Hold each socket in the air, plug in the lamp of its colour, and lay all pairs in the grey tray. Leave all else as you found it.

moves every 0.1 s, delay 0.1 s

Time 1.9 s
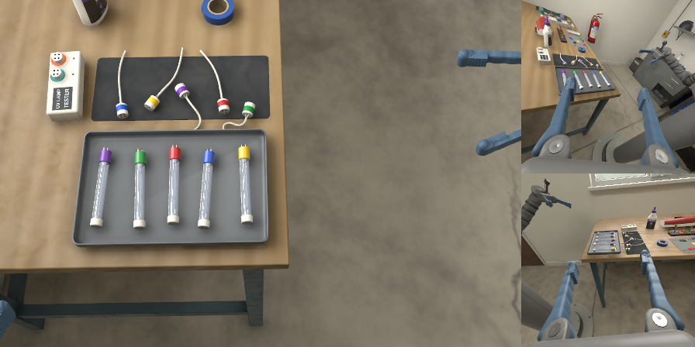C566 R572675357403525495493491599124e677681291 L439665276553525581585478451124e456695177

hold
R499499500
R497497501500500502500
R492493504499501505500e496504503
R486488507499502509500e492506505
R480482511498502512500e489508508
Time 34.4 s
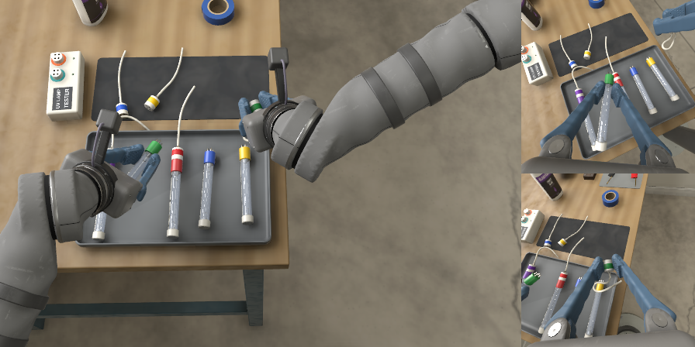C566 R496700371471573562591500542018e586622355 L454702349526576559582515445013e415662230

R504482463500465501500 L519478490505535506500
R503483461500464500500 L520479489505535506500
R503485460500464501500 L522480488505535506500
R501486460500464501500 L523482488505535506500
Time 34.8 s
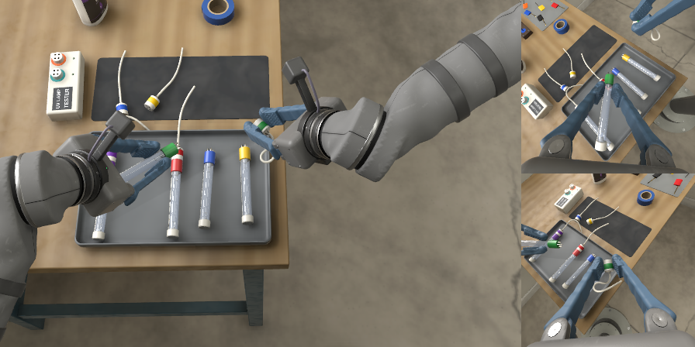C566 R498694357448573545566501575018e602618358 L461694345543576550552524418013e413656232

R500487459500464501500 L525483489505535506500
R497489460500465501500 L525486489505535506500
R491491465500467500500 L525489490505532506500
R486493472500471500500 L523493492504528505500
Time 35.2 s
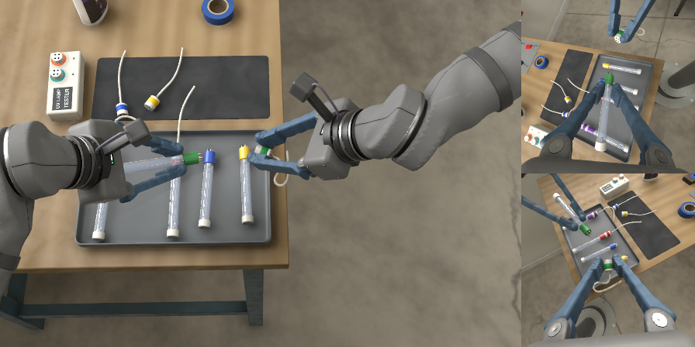C566 R497689344433572521530500596018e614614358 L469689341555577534513533406013e413653238

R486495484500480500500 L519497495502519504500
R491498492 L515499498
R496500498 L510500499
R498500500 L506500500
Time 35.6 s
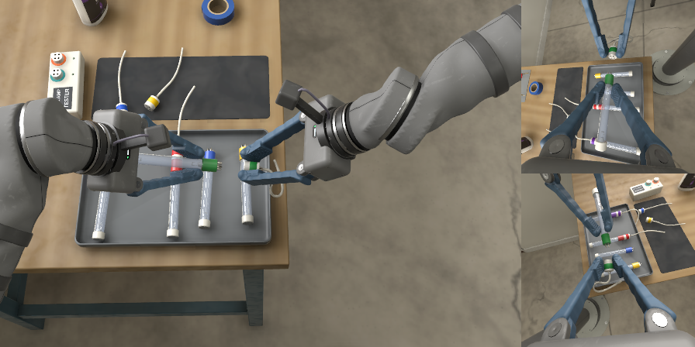C566 R493688338431572505508500600018e612608357 L476688339557578524491535407013e414650244

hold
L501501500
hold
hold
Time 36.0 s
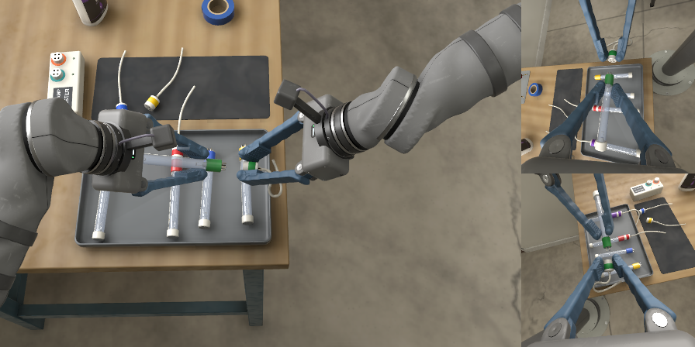C566 R493688338431572505508500600018e612608357 L477688339557578524491535407013e415651245

hold
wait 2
R505507498508501505500 L498500499493502497500
R508511497515501509500 L497501498486504494500
R507510498515502510500 L501501498487504494500
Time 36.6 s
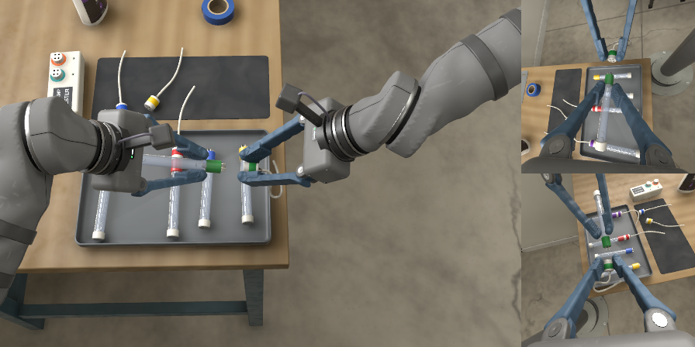C566 R494689337429570508508496600018e612609357 L476688339559578521491532406013e415651245

R501503500 L506501498492503497500
L507501498
R498499500 L505501499
R499500500 L503501500
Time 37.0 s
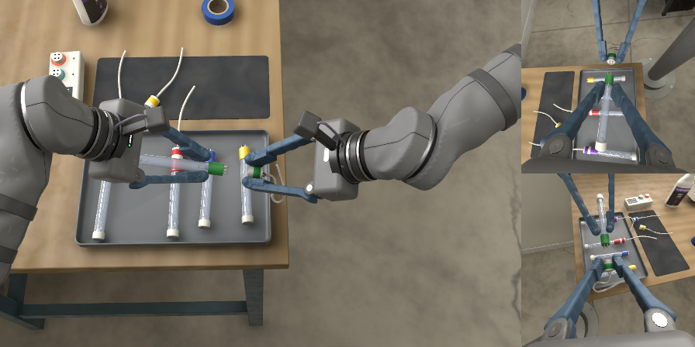C566 R495691337425563517510486598018e616622358 L478688338562577511489523403013e416650251

L502500500
hold
hold
hold
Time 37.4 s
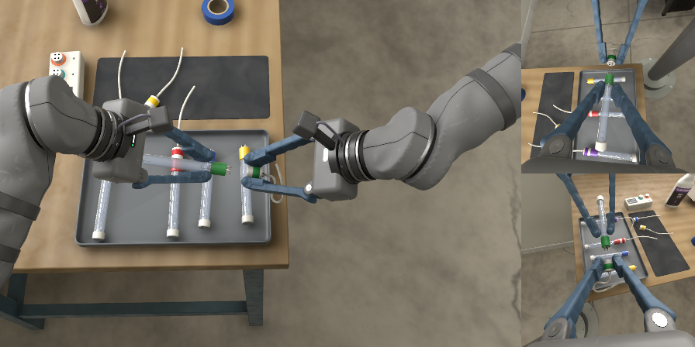C566 R494691337425564517510486599018e616622358 L478688338562577511489523403013e417650251

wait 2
R503498501495502503500 L497495503507504502500
R506496502490503505500 L495492506513507503500
R506496503490503505500 L499492506513507503500
R502497502 L504496503
L506500501
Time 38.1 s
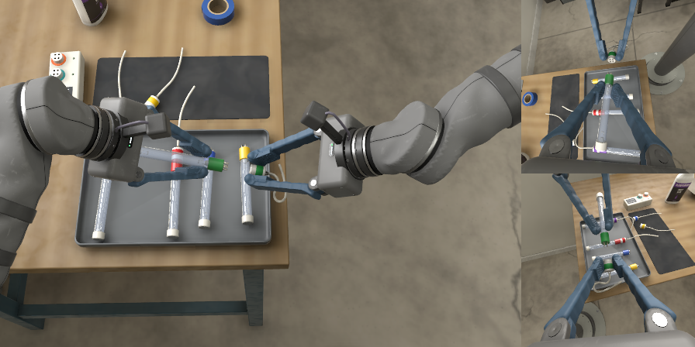C566 R496690337423562514513493599018e620624358 L478687339561578515483531406013e416649250

R498499500 L505501500
hold
L502500500
hold
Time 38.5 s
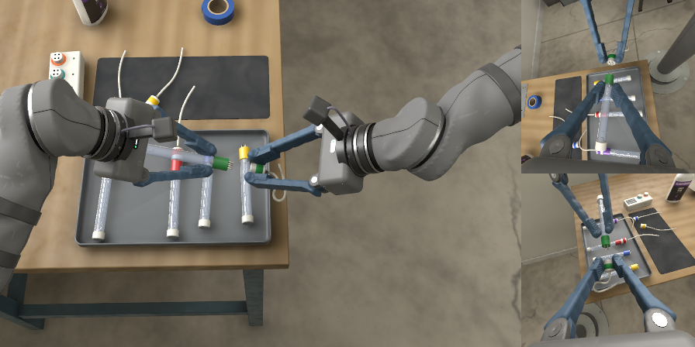C566 R495689338422561513514496599018e621624358 L479686340561577517481535408013e416650250

hold
hold
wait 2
L509502498502500499500
L517503497505501499500e502512495
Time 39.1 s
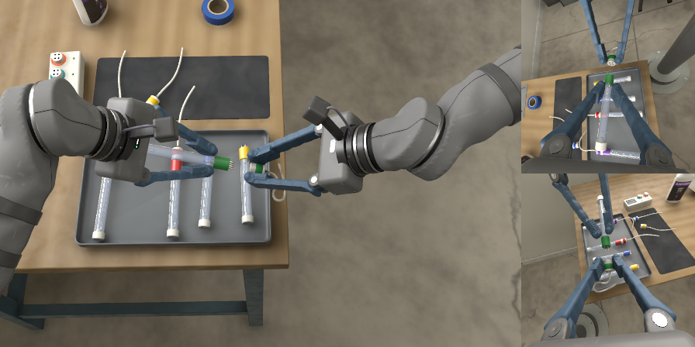C566 R495689338422561513514496599018e621624358 L480686340561577517481535408013e416650250

L518504497
L512502499
L506501500
L503501500
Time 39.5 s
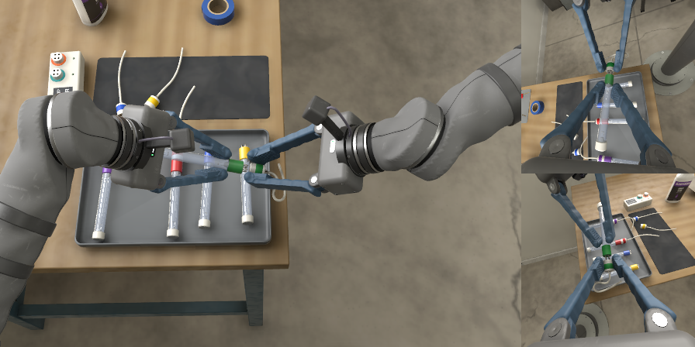C566 R495689338422561513514496599018e621624358 L485687339562576519481539410013e417653249

L502500499
L503498499
L507500498
L511501498
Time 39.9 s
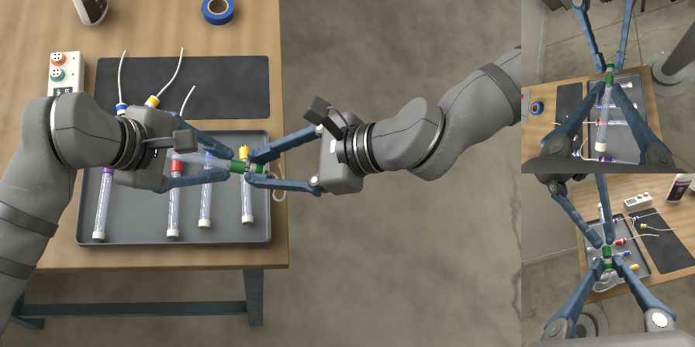C566 R496689338422561513513496599018e621624358 L486687339562576520481539410013e417653249

L512503498
L511502499
hold
hold
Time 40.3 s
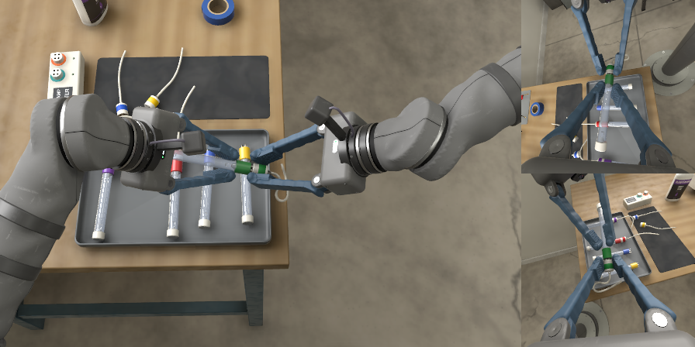C566 R496690338422562513514496599018e621623358 L487688339561577520481539410013e417653249

hold
R495499500 L510502498
L513503497
L513503498
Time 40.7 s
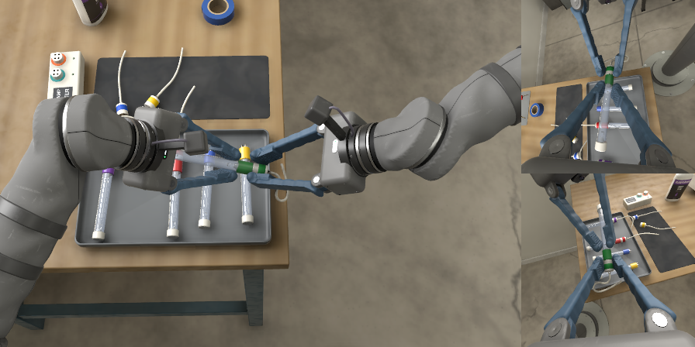C566 R496690338422562513514496599018e621623358 L488688339561577520481539410013e417654250

L509502498
L500500500
L492498500
L491498501
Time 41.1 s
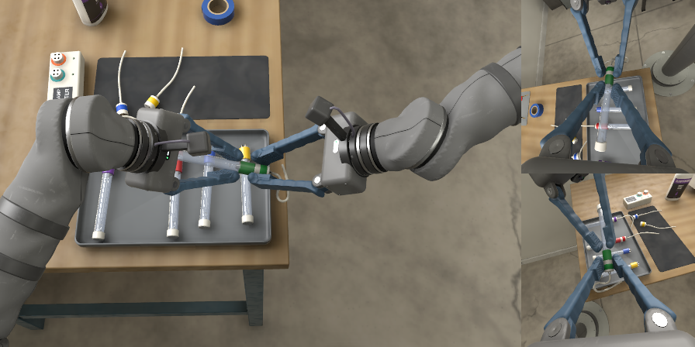C566 R496690338422562513514496599018e621623357 L488688339561576520481539410013e417654250

hold
hold
L498500500
hold
R501501500500500500518
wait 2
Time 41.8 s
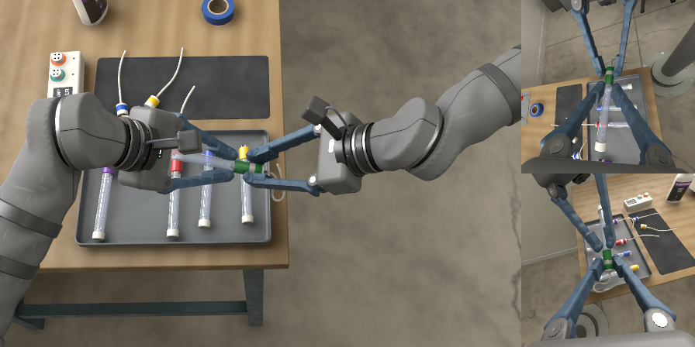C566 R495689338422561513514496599018e620624358 L487688339562576519481539410013e417653249

R502500500
hold
hold
R500498500500501500500 L498500500500499500500
